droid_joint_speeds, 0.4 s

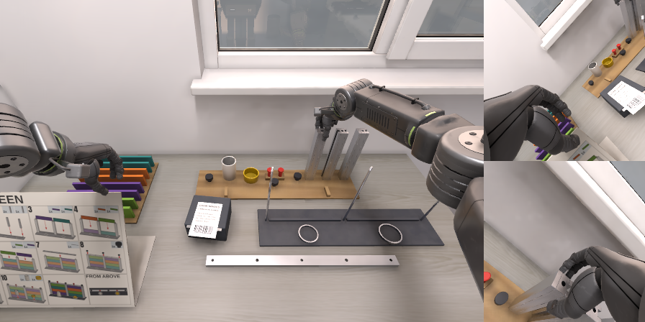R joints 90 26 -103 42 87 -45 22, 745 -256 220, 0 0 -100, 100 0 0, 42, tips 12 12 105, 20 67 106, 5 67 105, -8 33 55, -18 33 50. L joints 125 77 -117 133 72 -65 52, 445 259 320, 0 0 -100, -99 15 0, 28, tips 13 -19 105, 19 -60 106, 5 -59 105, -8 -34 55, -18 -32 50. Torso joints 739. Base. Head 0 43. Camera 137 1 665, 73 0 -68, 0 -100 0

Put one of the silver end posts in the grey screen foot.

[-0.01, 0.00, 0.01, -0.01, 0.00, 0.00, -0.01, 0.47, 0.000, 0.000, 0.000, 0.000, 0.000, 0.000, 0.000, 0.000, 0.000, 0.000, 0.000, 0.000, 0.000, 0.000, 0.000, 0.00, 0.00, 0.00, 0.00, 0.00, 0.00, 0.00, 0.64, 0.000, 0.000, 0.000, 0.000, 0.000, 0.000, 0.000, 0.000, 0.000, 0.000, 0.000, 0.000, 0.000, 0.000, 0.000, 0.000, 0.000, 0.000, 0.000, 0.00, 0.00]
